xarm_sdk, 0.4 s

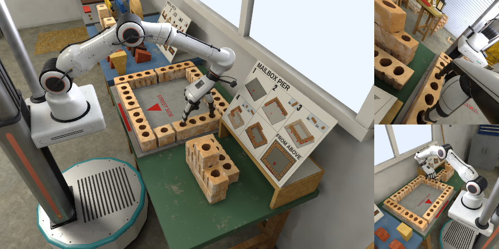R 604 -185 106, 0 0 -100, -100 0 0, 88, tips 22 -7 177, 21 140 178, 9 63 100, -14 59 87, -31 56 79. Base. Camera 167 -1084 961, 29 68 -67, 92 -40 -1
arm.set_servo_cartesian([603.7, -184.8, 106.1, -179.9, -0.1, -89.8])
arm.set_gripper_position(547)
arm.move_thumb(21.7, -7.4, 176.5)
arm.move_index(21.1, 140.4, 178.4)
arm.move_middle(9.1, 62.9, 99.9)
arm.move_ring(-14.0, 58.7, 87.1)
arm.move_little(-30.6, 55.7, 78.8)
base.move(0.0, 0.0, 0.0)

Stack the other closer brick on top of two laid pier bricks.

arm.set_servo_cartesian([601.0, -190.8, 112.9, -180.0, -0.1, -89.8])
arm.set_gripper_position(484)
arm.move_thumb(21.1, 1.0, 176.5)
arm.move_index(21.1, 133.4, 178.4)
arm.move_middle(9.1, 61.3, 105.7)
arm.move_ring(-13.9, 56.8, 94.1)
arm.move_little(-30.1, 55.5, 84.7)
base.move(0.1, 0.0, 0.0)
